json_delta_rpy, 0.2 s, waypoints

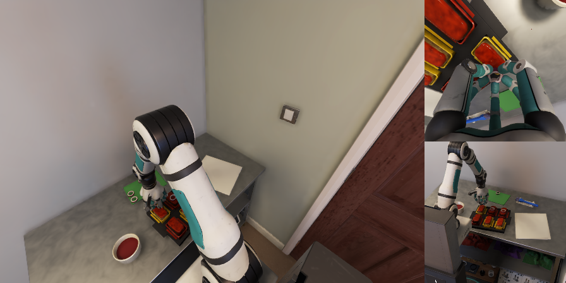R 531 -16 100, 1 0 -100, 100 -3 1, 24, tips 0 -21 145, 21 -7 145, 12 16 145, -12 16 145, -20 -6 145. Base. Camera 2 126 866, 55 -56 -62, -71 -70 0

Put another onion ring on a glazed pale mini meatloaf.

{"arm": {"position": {"x": -16.9, "y": 1.6, "z": -19.8}, "rotation": {"roll": 0.1, "pitch": 0.4, "yaw": 0.0}, "grip": 0.14, "thumb": {"thumb_x": 0.0, "thumb_y": 1.1, "thumb_z": -0.4}, "index": {"index_x": -1.5, "index_y": 0.6, "index_z": -0.7}, "middle": {"middle_x": -1.2, "middle_y": -1.3, "middle_z": -0.6}, "ring": {"ring_x": 0.7, "ring_y": -0.2, "ring_z": -0.6}, "little": {"little_x": 1.5, "little_y": -0.1, "little_z": -0.5}}, "base": {"forward": 0.0, "left": 0.1, "turn_left": 0.0}}
